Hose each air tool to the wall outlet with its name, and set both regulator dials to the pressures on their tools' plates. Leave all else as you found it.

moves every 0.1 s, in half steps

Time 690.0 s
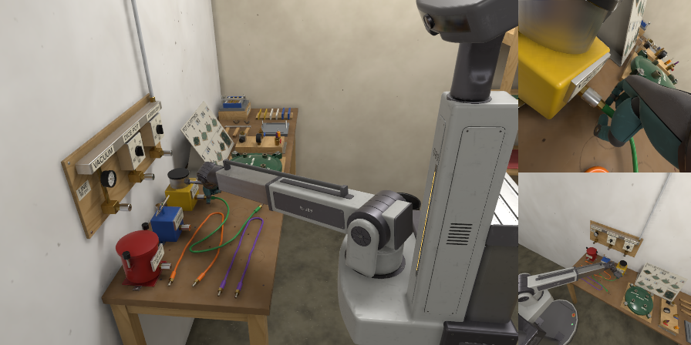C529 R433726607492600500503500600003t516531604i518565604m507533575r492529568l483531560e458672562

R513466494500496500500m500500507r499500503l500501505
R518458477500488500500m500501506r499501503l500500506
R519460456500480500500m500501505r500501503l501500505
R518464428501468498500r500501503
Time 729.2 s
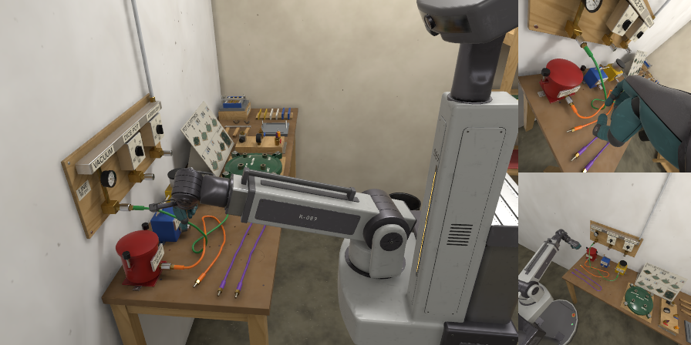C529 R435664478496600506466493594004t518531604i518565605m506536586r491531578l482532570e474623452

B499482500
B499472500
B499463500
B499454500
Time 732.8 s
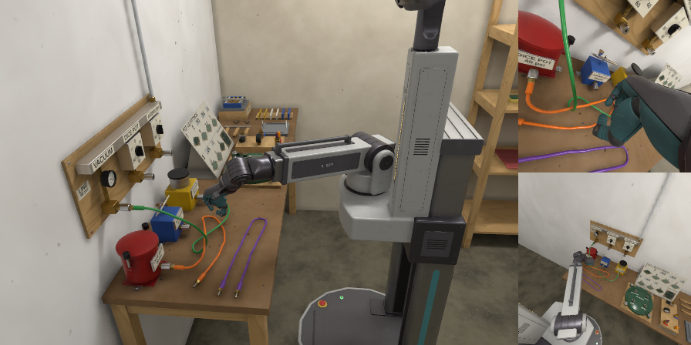C529 R452689523497600502425496566004t518531604i518565605m506536586r491531578l482532570e500642517

R513578411496470499500
R517580417499470497500
R515580417499468497500
R512578415497470497500
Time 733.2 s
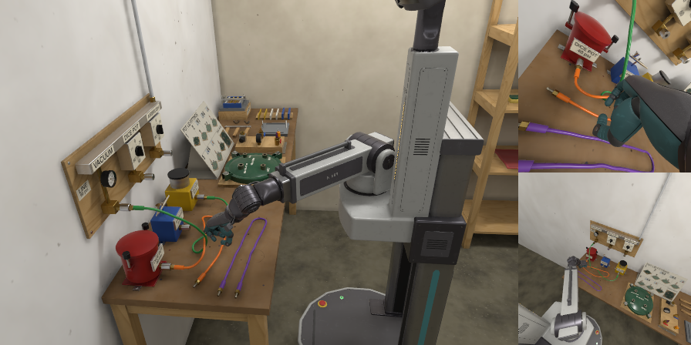C529 R455705506498600502413497550004t518531604i518565605m506536586r491531578l482532570e504656506

R507576418497472497500
R503572423496474499500
R501560435498476499500
R501548446499480497500
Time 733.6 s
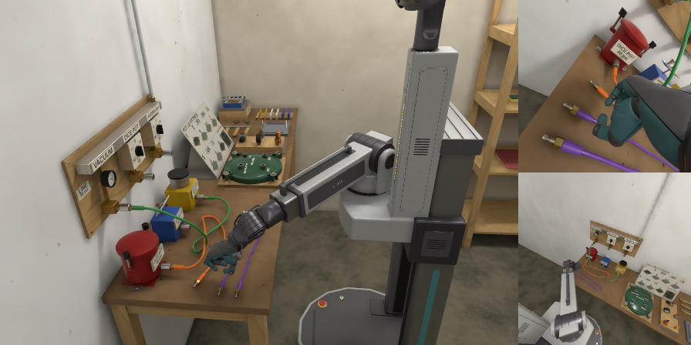C529 R457722486499600501404499529004t518531604i518565605m506536586r491531578l482532570e505668497

R500534462499486497500
R500524475498492499500
R499512489498496499500
hold
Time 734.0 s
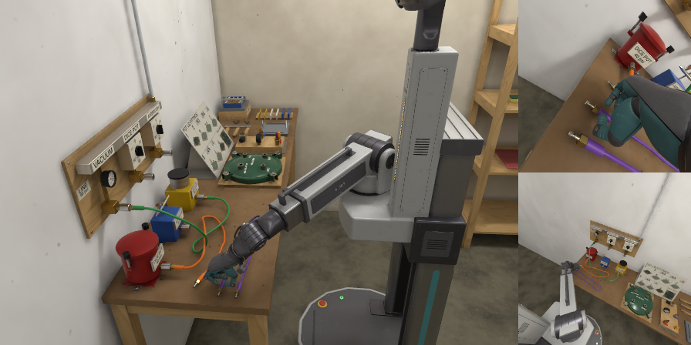C529 R457728480500600500402500522004t518531604i518565605m506536586r491531578l482532570e504672493

hold
hold
hold
R497508508
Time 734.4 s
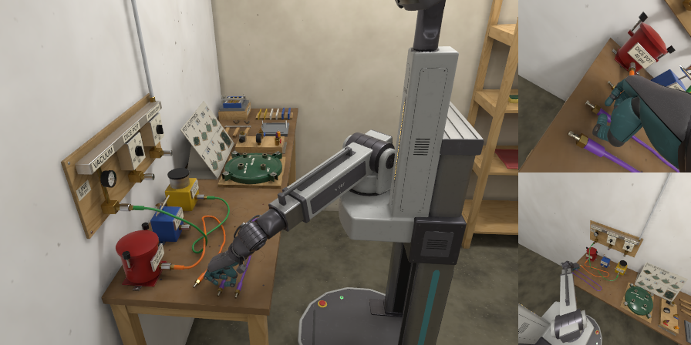C529 R457728480500600500402500522004t518531604i518565605m506536586r491531578l482532570e504672493

R497516509500498500500
R497520508
R498520506
R497518503
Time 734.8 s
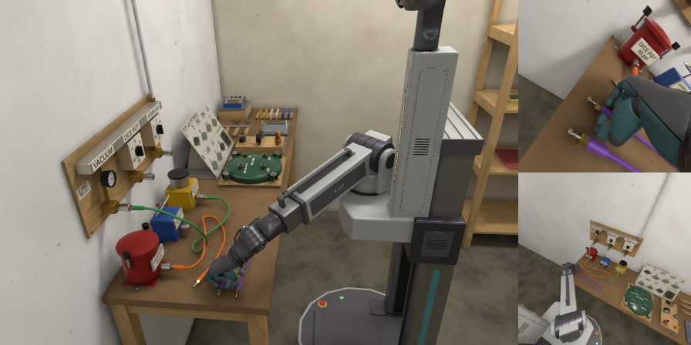C529 R457732481500600500402500521004t518531604i518565605m506536586r491531578l482532570e504675494

R497514501
hold
R500506500
Rt500503500i500497500
Rt500505500
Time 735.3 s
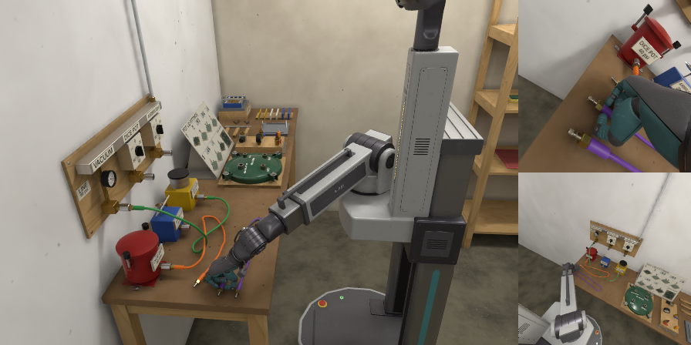C529 R457733481500600500402500521002t518532604i518563604m506536586r491531578l482532570e504676494

hold
Ri501496500
Rt500502498i500497499r500500499
Rt502512493i503487493m500499497r500499496l501499498
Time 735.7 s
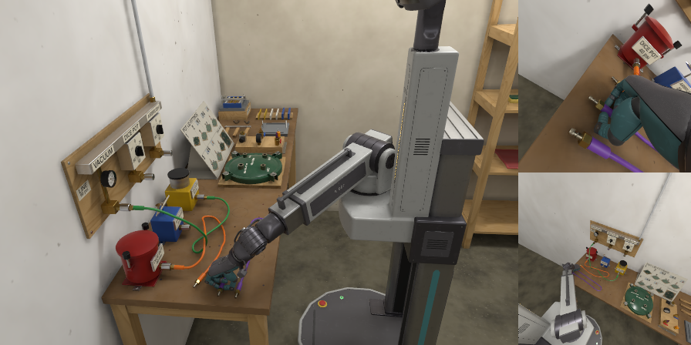C529 R457733481500600500402500521000t517535603i519561603m506536586r491531578l482532570e504676494

Rt503521486i504480486m500498496l502499496
Rt503523485i504479484m500498496r500499496
Rt504524485i502479484m500498496r500499496l502500496
Rt504523486i503480486m500498496r500499496l501500496
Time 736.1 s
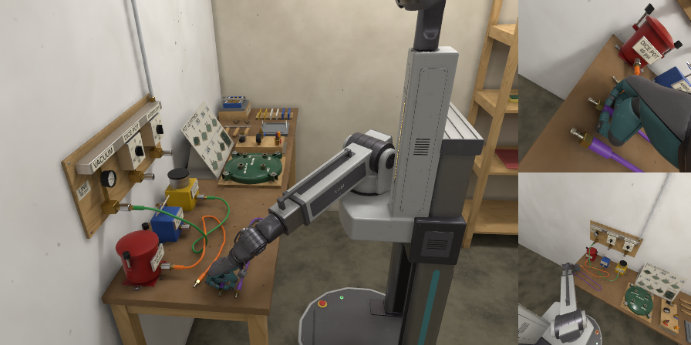C529 R457733481500600500402500521000t517537603i520558602m506534581r491530574l483531565e504677494

R499502504t504521487i504481487m500499496r500499496
Rt504519488i504482488m500499496r500499496l501499496
Rt503518489i503484490m501499496r500499496l501500496
Rt503516490i503486491m501499496r500499496
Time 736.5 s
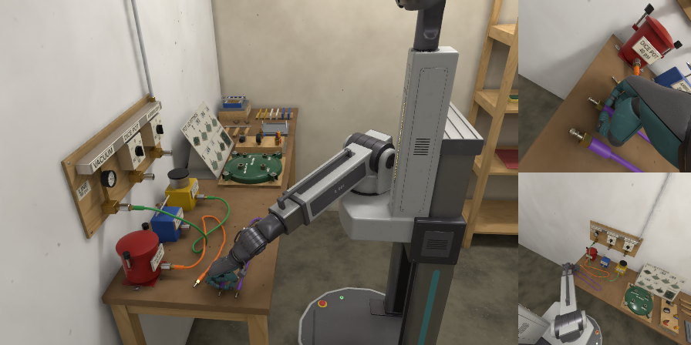C529 R457733481500600500402500521000t517537603i519559603m507532577r492529570l483531561e504677494

Rt503514491i503487492m500499496r500499496l500500497
R499496502500502500500t502513492i502488493m500500496r500500496l500500498
R499482504t502512493i502489494r500500496
R499470508500504500500m500500497
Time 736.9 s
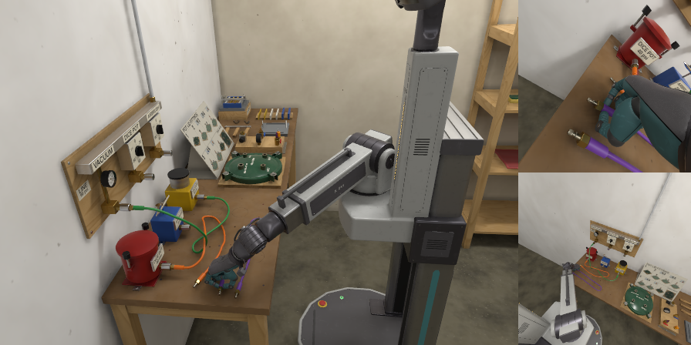C529 R457730481500600500402500522000t517537604i520559603m507532572r492528566l483531557e504675494

R502468520500510500500m500501498r500500497
R505472542500520500500t502511493i501489494m500501498
R509472568500534500500i502490494
R511470592500544500500t502511494r500501498
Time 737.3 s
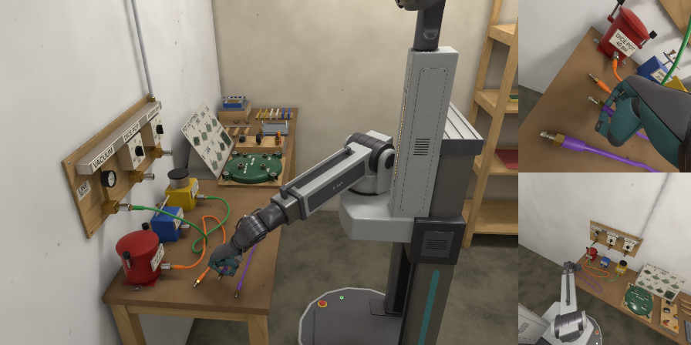C529 R459724492500600500408500540000t518537604i519559604m507533570r492528565l483531557e506670498

R513470606500550500500t502510494
R508470614501554498500
R499474616501556498500
R490476617503558499500i501490495
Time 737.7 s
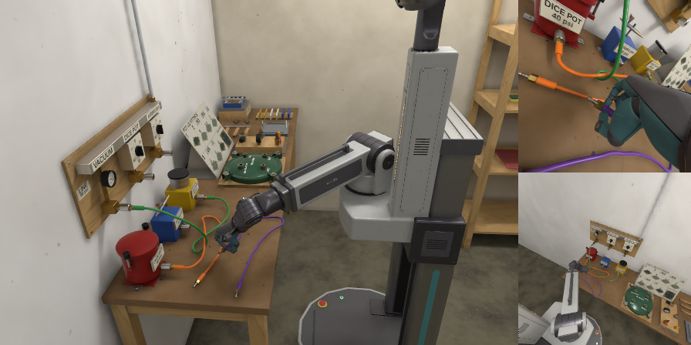C529 R461718516500600499431501573000t518536604i520559604m507533570r492529564l483531557e505665510

R490478619503558499500
R483480619502556501500
R467484616502558501500i500490494
R445488600501560498500
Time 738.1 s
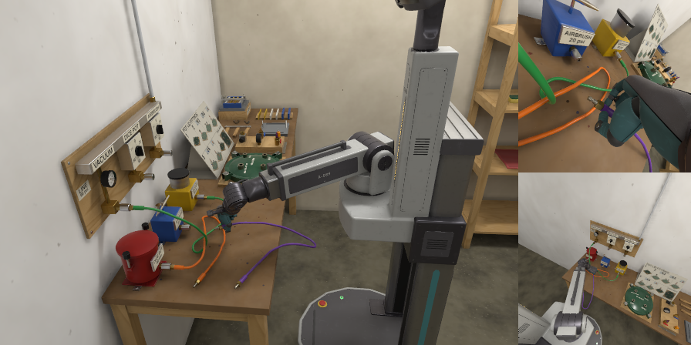C529 R456714540500600499468501595000t518536604i519559604m507533570r492529564l483531557e495661523

R424496576501558498500
R417506552503550499500t502509495i502491495
R425514530502538501500
R442520516502528501500
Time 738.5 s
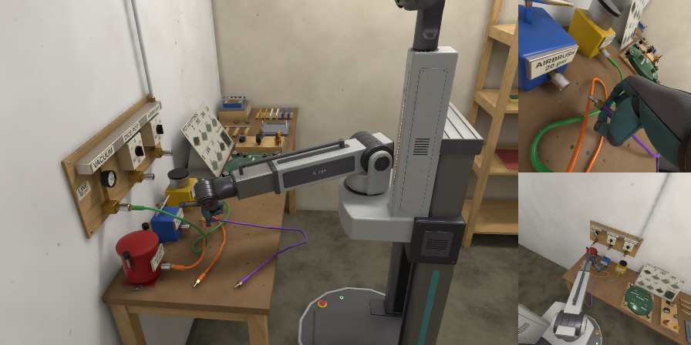C529 R440715550500600500501500600000t519536604i519559604m507533570r492529564l483531557e470662528

R460526512500520500500
R472532508500514500500
R479536506500510500500
R484536505500508500500
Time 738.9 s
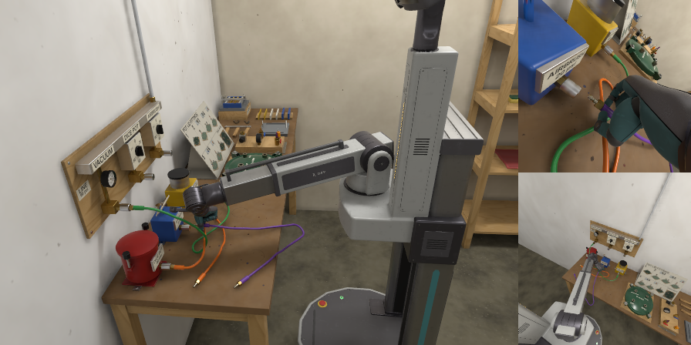C529 R435723551500600500511500599000t519536604i519559604m507533570r492529564l483531557e460668529

R488534504500506500500t500511494i502489494
R492524504500504500500
R495510503
hold
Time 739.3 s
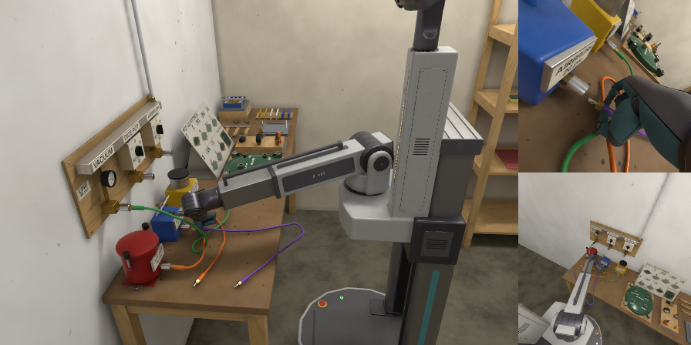C529 R433727551500600500514500599000t517536604i521559604m507533570r492529564l483531557e457672529

R499500502i500490494
Rt501510495
Ri499491495
hold
